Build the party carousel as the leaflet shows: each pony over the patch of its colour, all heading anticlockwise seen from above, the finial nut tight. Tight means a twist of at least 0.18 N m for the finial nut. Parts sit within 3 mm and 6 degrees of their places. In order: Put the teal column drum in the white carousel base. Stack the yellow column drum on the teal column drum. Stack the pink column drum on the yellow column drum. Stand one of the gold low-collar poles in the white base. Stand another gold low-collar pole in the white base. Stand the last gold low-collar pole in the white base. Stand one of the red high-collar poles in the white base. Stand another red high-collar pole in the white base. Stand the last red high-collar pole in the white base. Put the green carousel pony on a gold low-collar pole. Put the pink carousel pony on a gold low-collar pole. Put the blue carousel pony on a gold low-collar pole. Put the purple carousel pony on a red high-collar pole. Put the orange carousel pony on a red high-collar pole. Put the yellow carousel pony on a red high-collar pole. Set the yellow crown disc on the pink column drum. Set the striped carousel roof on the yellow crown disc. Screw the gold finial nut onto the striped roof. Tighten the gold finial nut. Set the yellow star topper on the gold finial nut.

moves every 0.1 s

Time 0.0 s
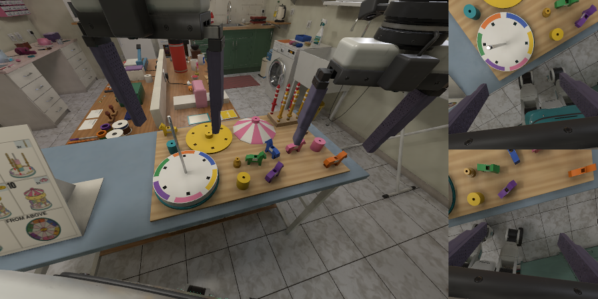C546 R553555305500600500599500485128e610499257 L477541303500600500599500486128e407486282 E508545

hold
R500496500 L494500499502500500500
R500490500 L485501497504500499500
R499486500 L470501493507500499500
R499486499 L454501490512500498500
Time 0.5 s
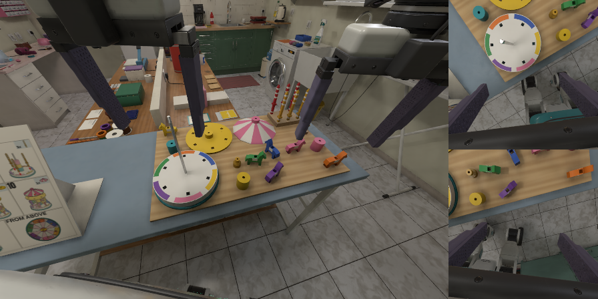C546 R553550305500600500599500485128e609498257 L468541301501600508599500486128e399488278 E508545

R500490499 L442501488515500498500e441526462
R500495500 L437501487516500498500e440538457
L436501487516500498500e444551456
R500500500 L436501487516500498500e452564459
L447500489513500499500e468559470
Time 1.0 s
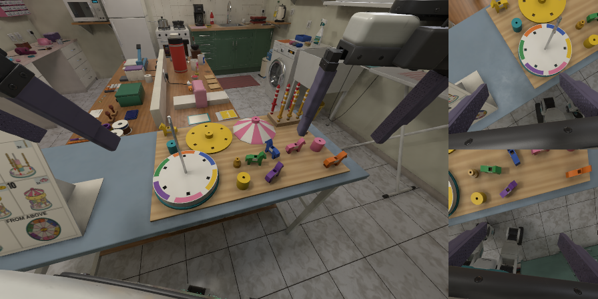C546 R554548305500600500599500485128e609497257 L435542294507592539599499485128e368513256 E508545

L465500493508499500500e484540482
L477500495504499501500e492525489
L481500496504500501500
L481500496504500501500
L481500496504500500500
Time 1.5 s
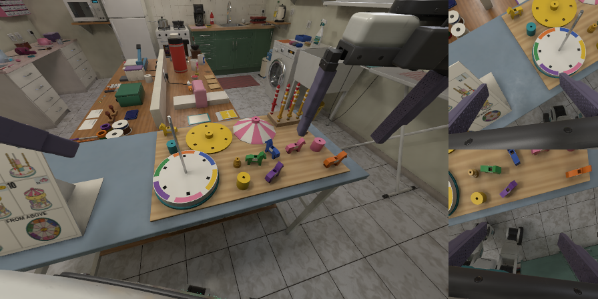C546 R553548305500600500599500485128e609497257 L423542291507588548599500485128e362530247 E508545

L481500496504500499500
L476500495506500499500e496528478
L468500493508499499500e497530455
L463500492509499499500e501532441
L463498492509499500500e505529441
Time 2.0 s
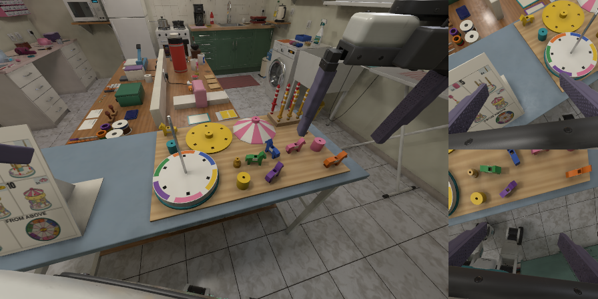C546 R553548305500600500599500485128e609497257 L407542288509580559599499485128e361546229 E508545

L470498493508499500500e509523455
L483500496505500500500e507516474
L493500499e503506489
hold
hold
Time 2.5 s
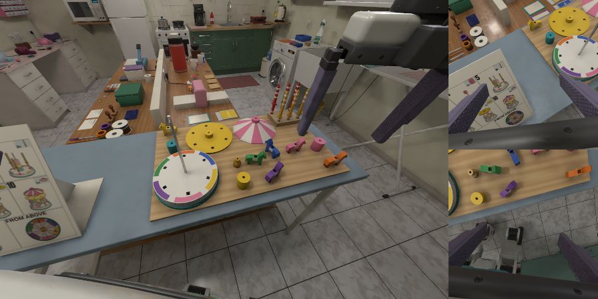C546 R553548305500600500599500485128e609497257 L400541287509576564599500485128e364553216 E508545

hold
R500497500e500496500 L500498500e500497500
R500490500e500489500 L500490500e500490500
R500482500e500481500 L500482500e500482501
R500477500e500477500 L501477500e500477501
R500477500e500477500 L500477500e500476500
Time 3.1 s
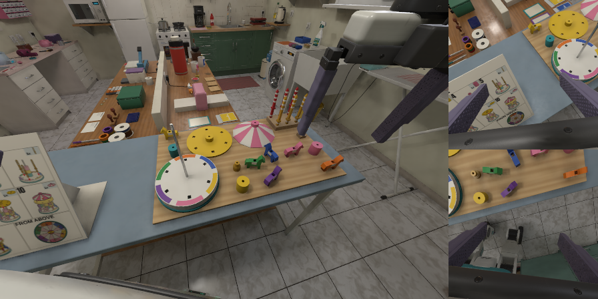C546 R553548305500600500599500485128e608496257 L401541287509577564599500485128e363553217 E508545

R500481500e500479500 L500481500e501480498
R500488500e500486500 L500488500e501488498
hold
hold
hold
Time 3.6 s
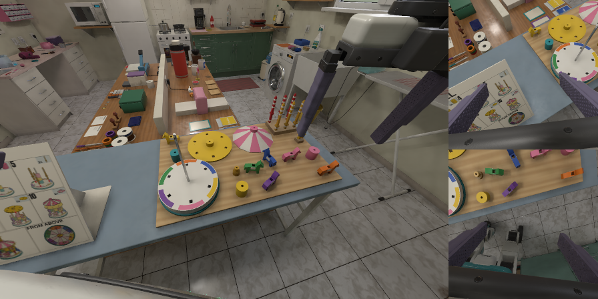C546 R554549305500600500599500485128e609497257 L401542287509577564599500485128e364553216 E508545

hold
hold
B500500502
B501500510
B502500521
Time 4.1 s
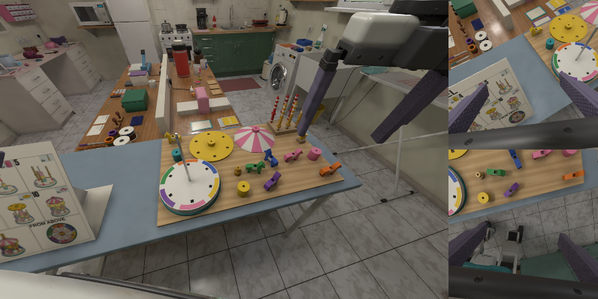C546 R553548305500600500599500485128e609497256 L401542287509577564599500485128e363553217 E508545

L499500499 B504500534
R499500501 B505500545
B506500554
B507501562
B508501568
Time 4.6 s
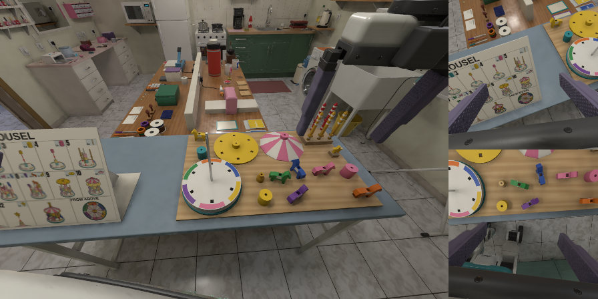C546 R553548306500600500599500485128e609496253 L400542286509577564599500485128e364553219 E508545

R499500500 L499500500 B508500573
L499500500500499500500 B508500576
L500500499 B509501578
B509501577
B508501573
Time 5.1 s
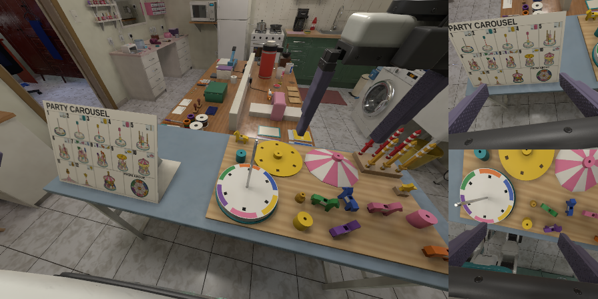C546 R553548306500600500599500485128e609496253 L400542286509576564599500486128e364553219 E508545

R500500500 B507500568
B507500562
B506500554
L501500501 B505501544
B503500533
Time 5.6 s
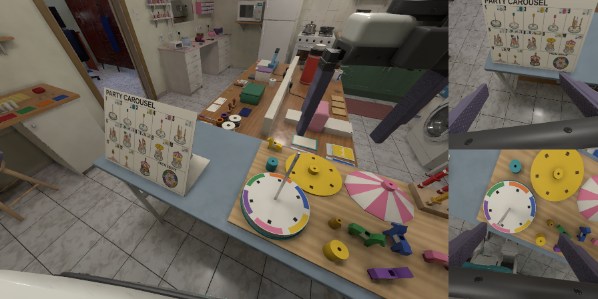C546 R553548306500600500599500485128e609496255 L400542286509576564599500486128e364553217 E508545

R501500499 B502500522
L501500500 B501500510
L501500501500501500500
hold
hold
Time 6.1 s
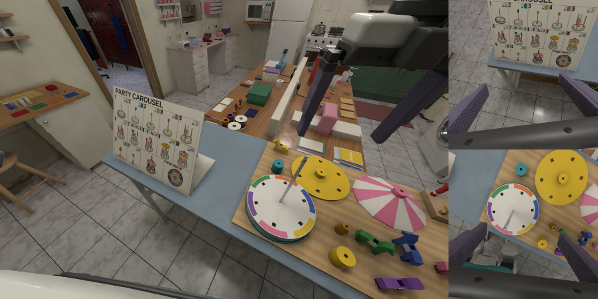C546 R553548305500600500599500485128e608497257 L401542286509576564599500485128e364553216 E508545

hold
E506499
E527494
E557487
E584480
E595478
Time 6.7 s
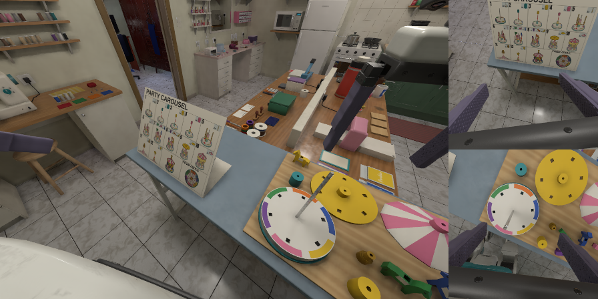C544 R567549293500600500594500467128e612497235 L413543304521576561594500467128e364554242 E519543

E584480
E555487
hold
hold
hold
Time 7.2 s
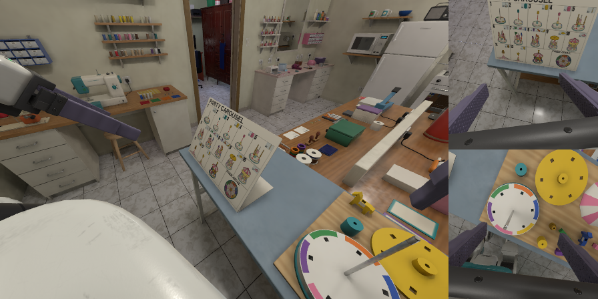C540 R583551269500600500580500441128e609499200 L439544325538576552580500441128e373555280 E537539

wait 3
E499500
E485503
E460507
E427513
E396518
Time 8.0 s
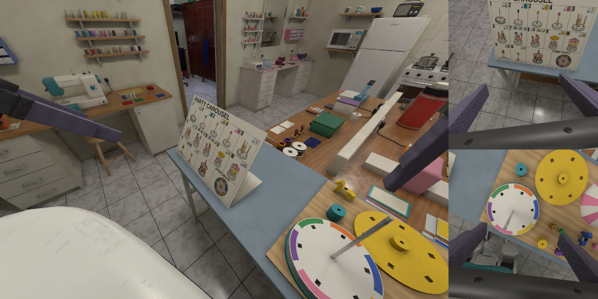C541 R576550281500600500588500452128e611498216 L427544316531576557588500452128e368555263 E529540

E370522
E354525
E348526
E353526
E369523
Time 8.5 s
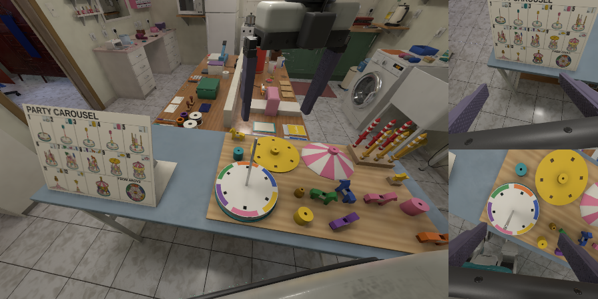C548 R519548321500600500597500525128e589496298 L386541244484576562597500525128e379552165 E485548

E395518
E428512
hold
hold
hold
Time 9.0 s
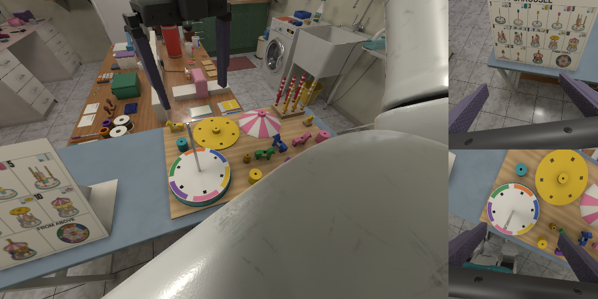C552 R482546323500600500580500560128e556494328 L389539201461576552580500560128e413551125 E463552

hold
hold
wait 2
R500493500
R499488501500499500500
R495493505502495502500
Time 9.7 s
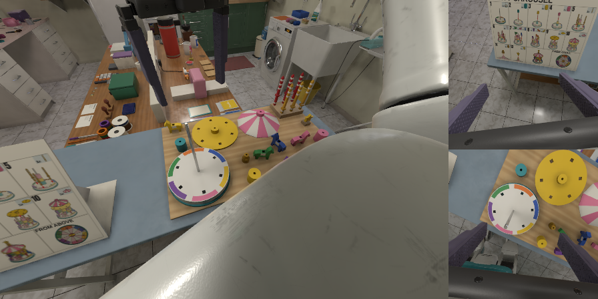C552 R482544323500600500579500561128e555494328 L389539200461576551579500561128e414551125 E463552

R489504510504490504460
R482521517507483506460
R476537522509476509460
R472547525509473512460e509527513
R470551525508472514460e512531513
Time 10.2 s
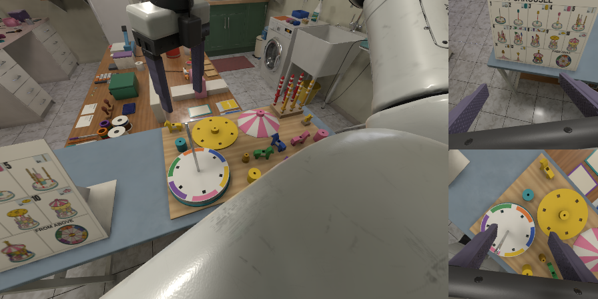C552 R471557333484598510553500585088e556502333 L389539200461576551580500561128e414551125 E463552

R470552523506473514472e512535513
R472553522505474514500e511538512
R474553520504476514500e509539510
R476552517502478513500e506538508
R480550514501482511500e501534506
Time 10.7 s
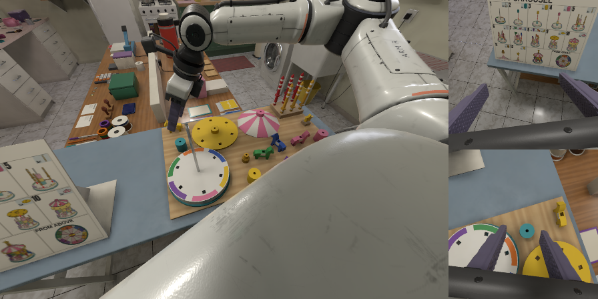C552 R456586344458591503508501600060e560522339 L389539200461576551580500561128e414551125 E463552

R485548511501486509500e499530504
R492537507501492506500e500521502
R497525503500497503500
R499512501500499501500
hold
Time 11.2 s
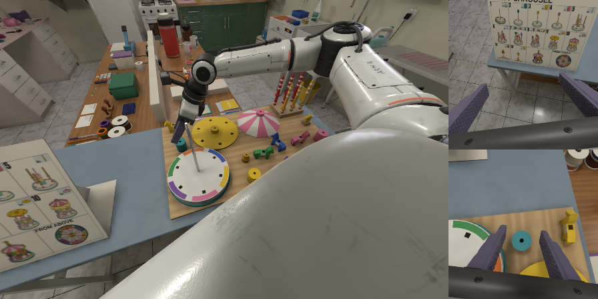C552 R452603347450587497494500600060e559531340 L389539200461576551580500561128e414551125 E463552

hold
hold
R500504500
R500510500
R500520500
R499527500
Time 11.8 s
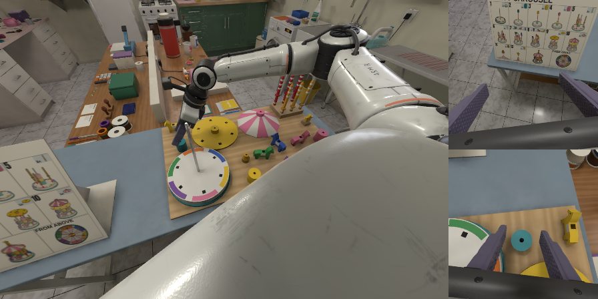C552 R452607347450587497494500600060e559533340 L389539200461576551579500561128e414551125 E463552

R500530500
R500527500
R500520500e497506500
R500512500e498502500
R500505500
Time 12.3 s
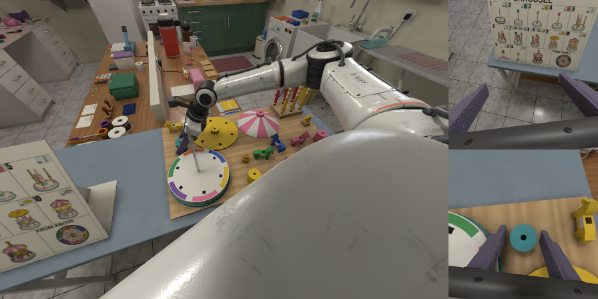C552 R452620347450587497494500600060e557539340 L389540200461576551580500561128e414551124 E463552

R500502500
R500500500
R500500500500500500460
R500500500500500500460
R500500500500500500460
R500500500500500500460
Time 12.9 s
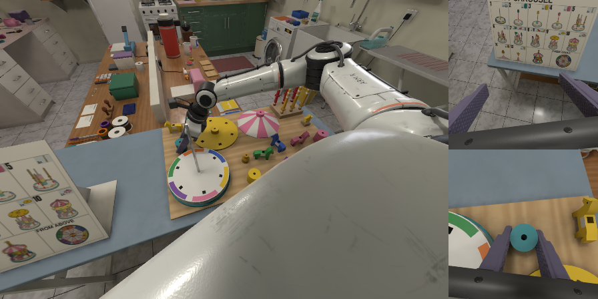C552 R452621347450587497494500600041e556539340 L389540200461576551579500561128e414551124 E463552

R500500500500500500490
R500500500500500500490
R500500500500500500490
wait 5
R500489500
R500476500
R501459499
R502445498e509476498
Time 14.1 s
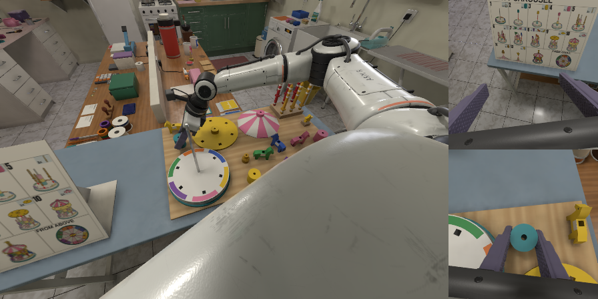C552 R452611347450586497494500600041e559536340 L389540200461576551579500561128e414551124 E463552

R503436496500498500500e508472498 Le497501501
R503433493500497499500e506475497
R506431490500495500500e506475496
R509433485499493500500e507477495
R514436478499490500500e509478494
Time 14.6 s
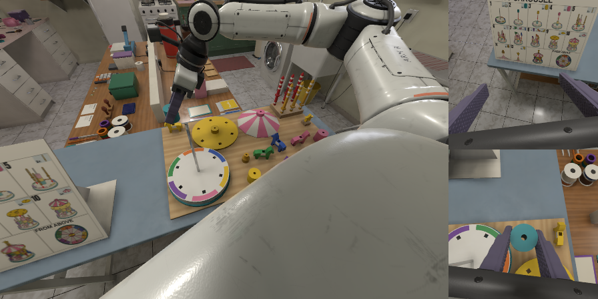C552 R455574342450586494487500599041e563521338 L389539200461576551579500561128e413551125 E463552

R519442470500487499500
R526453460500482500500
R531466453499478500500
R531481452499478500500
R528492458499480499500e514500496
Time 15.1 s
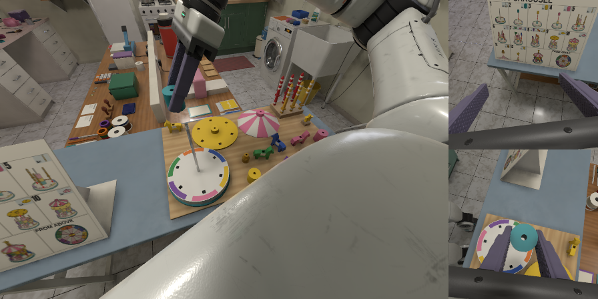C552 R469552321454586479456499590041e571516335 L389539200461576551580500561128e413551125 E463552

R518503472499487499500
R508511487499493499500
R502509495
hold
R500500500
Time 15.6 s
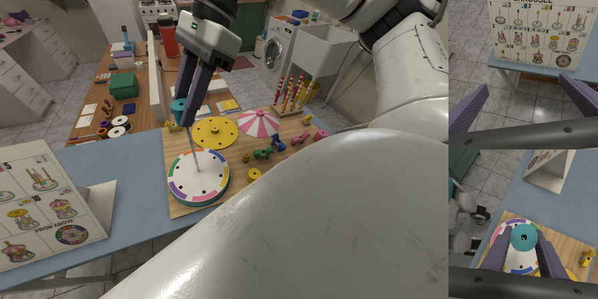C552 R474555313459587472445500583041e574518334 L389540200461576551579500561128e414551125 E463552

hold
hold
R500502500
R500503500500500501500
R500505500
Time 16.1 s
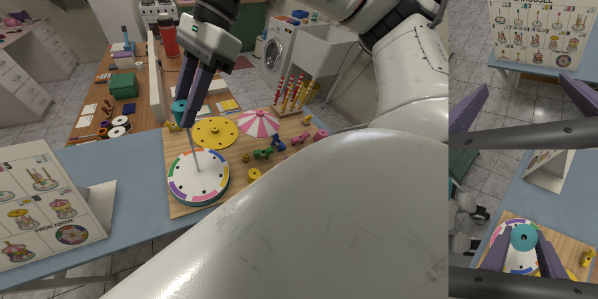C552 R474556313458586472445500583041e574518334 L389540200461576551579500561128e414551125 E463552

R500505500
R500506500
R500506500
R500504500
hold
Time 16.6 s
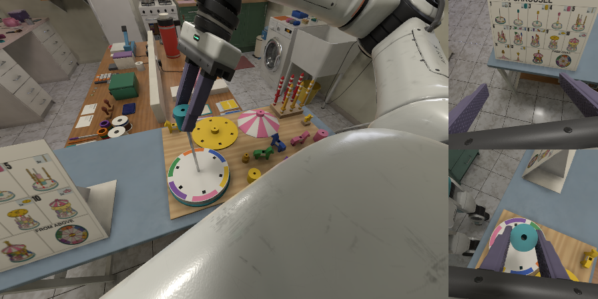C552 R474558313458586472445500583041e575519334 L389540200461576551579500561128e414551125 E463552

hold
R500501500
R500506501
R500514501
R500526500
R500538500
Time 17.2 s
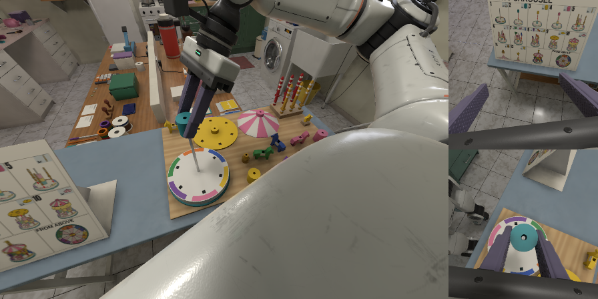C552 R474566313458586472445500583041e576522335 L389540200461576551579500561128e414551125 E463552

R500546501e505513500
R500544500e504511500
R500544501501501500500
R501545501
R500545501
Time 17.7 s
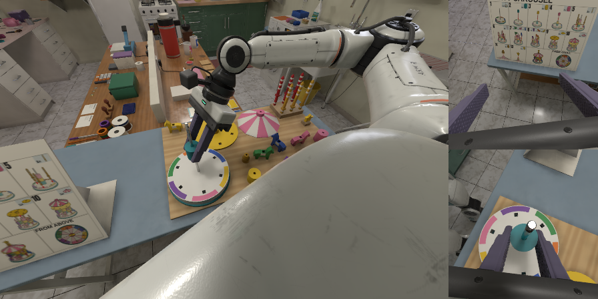C552 R474591313458587473445500584041e577529335 L389539200461576551580500561128e413551125 E463552

R500544500
R500542500
R500538500e497510502
R501528500e497506501
R501517500
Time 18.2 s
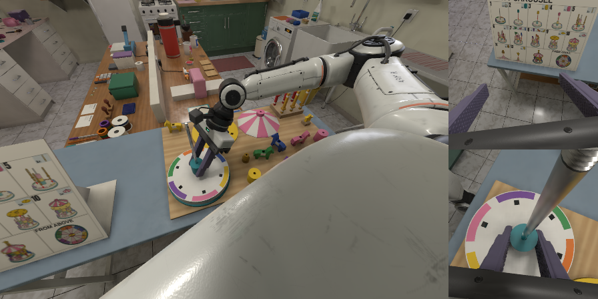C552 R474610313458587473445500584041e576536336 L389539200461576551579500561128e413551125 E463552

R500508500
hold
hold
R500501500500500500515
hold
hold
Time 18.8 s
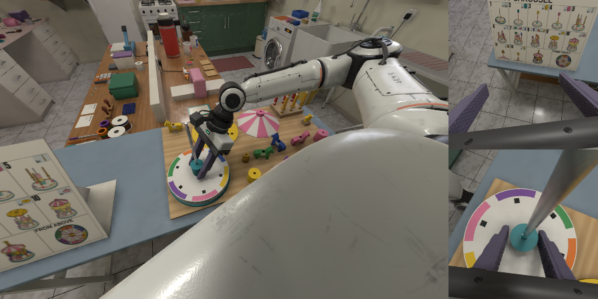C552 R474611313458587473445500584056e576537336 L389539200461576551580500561128e413551125 E463552

R500500500
hold
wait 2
R504492503
R510482506
R520468509
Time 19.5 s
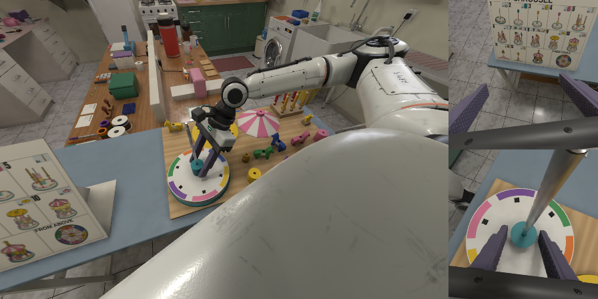C552 R476607315458587473445499584056e578536335 L389539200461576551579500561128e413551125 E463552

R531459510500500500504
R543461507
R553471501
R560488493
R562504487499499499500
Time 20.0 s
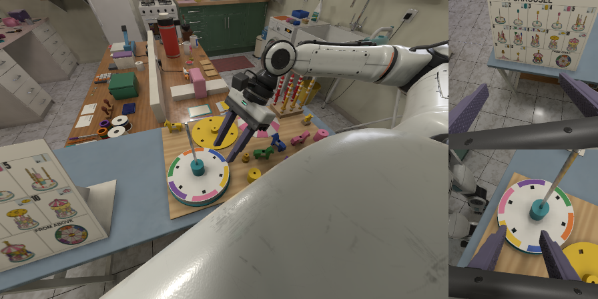C552 R500591317457586474446499584060e603534319 L389539200461576551580500561128e413551125 E463552

R558516484
R549523485
R532524490e520505466
R515520495e508504485
R505512499
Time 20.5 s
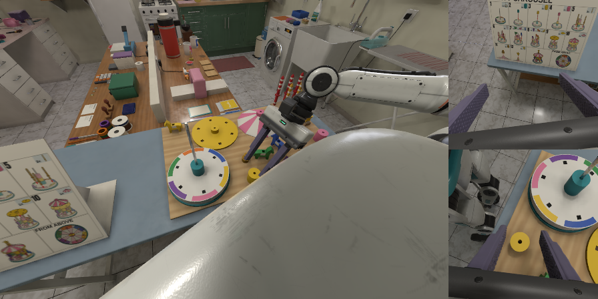C552 R521601311458586473445500584060e618538298 L389539200461576551580500561128e413551125 E463552

R501504500
hold
hold
R500505500
R500511499
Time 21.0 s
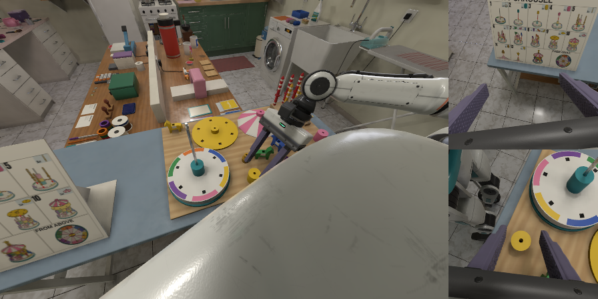C552 R522603310458587472445500584060e618538299 L389540200461576551579500561128e414551125 E463552

R501520500
R501527500
R500529500
R500527500
R500520500
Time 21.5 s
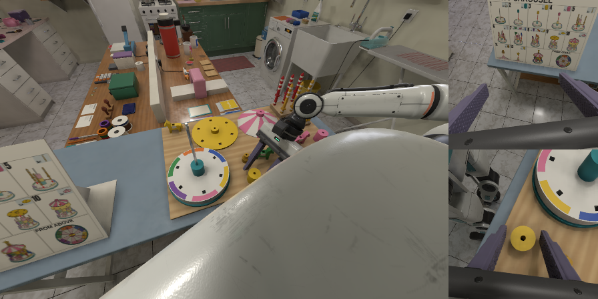C552 R522617310458587472445500583060e616537302 L389540200461576551579500561128e414551125 E463552

R500512500
R500505500
hold
hold
R501500500500500500460
R500500500500500500460
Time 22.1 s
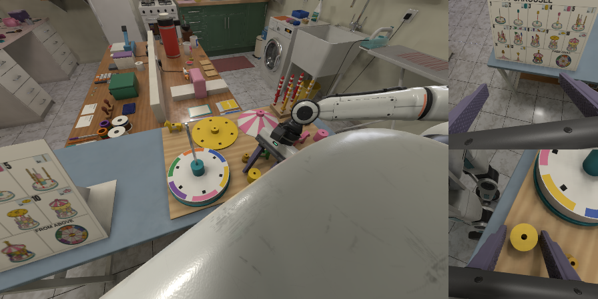C552 R522620310458587472445500583060e616537303 L389540200461576551580500561128e414551125 E463552

R500500500500500500460
hold
R500500500500500500460
R500500500500500500490
R500500500500500500490
R500500500500500500490
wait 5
R500492500
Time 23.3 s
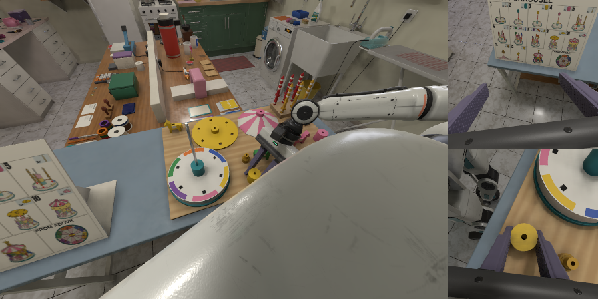C552 R522620310458587472445500584040e616537303 L389540200461576551579500561128e414551125 E463552

R499481500
R496465501500501500500
R492452501
R486445501500502500500e497504504
R479443501499503500500
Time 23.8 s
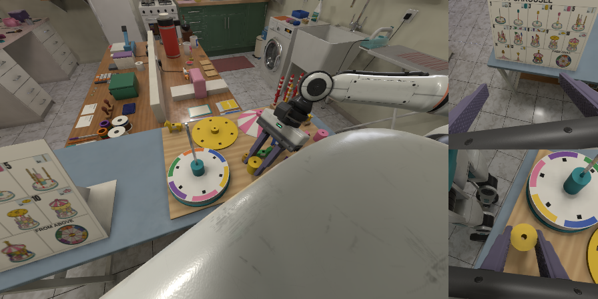C552 R518600311458587474447500585040e617537301 L389540200461576551579500561128e413551125 E463552

R472444502499504500500
R467446501499504500500
R463448502500505501500
R460450503500506501500
R457453503499507501500
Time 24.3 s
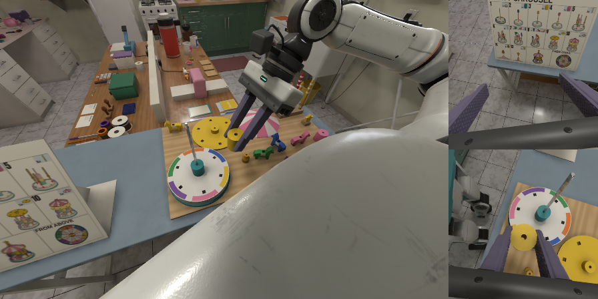C552 R501571312456587478455500589040e603532319 L389539200461576551579500561128e413551125 E463552

R455455503499507501500e456474532
R455459503500507501500e457470525
R457465503500507501500
R464478503500506501500
R472492502500504501500
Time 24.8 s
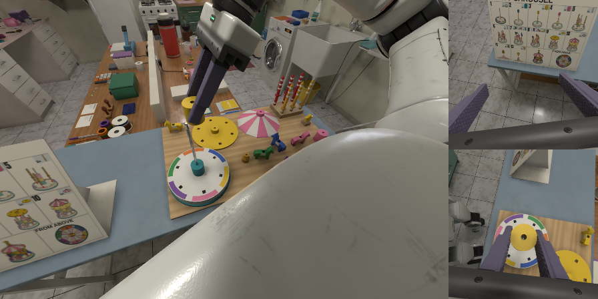C552 R478551314453587483466500594040e580518332 L389539200461576551579500561128e414551125 E463552

R484505501500502501500
R494512501
R499509501
hold
hold
